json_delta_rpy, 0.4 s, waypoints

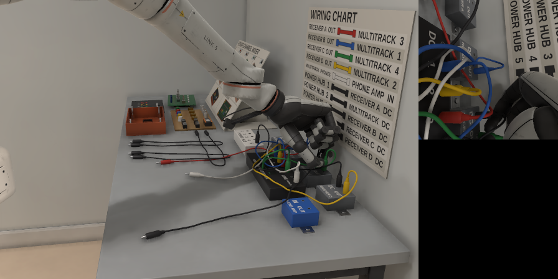R 660 628 50, 58 -28 -77, 48 88 4, 0, tips 22 54 155, 26 80 159, 9 64 88, -14 61 79, -31 60 71. Base. Camera 570 -259 422, -20 92 -34, 98 21 0

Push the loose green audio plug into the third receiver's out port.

{"arm": {"position": {"x": -2.5, "y": -3.3, "z": -13.9}, "rotation": {"roll": -0.4, "pitch": 0.4, "yaw": -0.1}, "thumb": {"thumb_x": 7.5, "thumb_y": 29.6, "thumb_z": -18.6}, "index": {"index_x": 7.3, "index_y": -32.0, "index_z": -22.9}, "middle": {"middle_x": 0.0, "middle_y": -0.6, "middle_z": 0.3}, "ring": {"ring_x": -0.2, "ring_y": 0.5, "ring_z": -0.2}, "little": {"little_x": 0.0, "little_y": 0.0, "little_z": 1.1}}, "base": {"forward": 0.3, "left": -0.8, "turn_left": 0.0}}
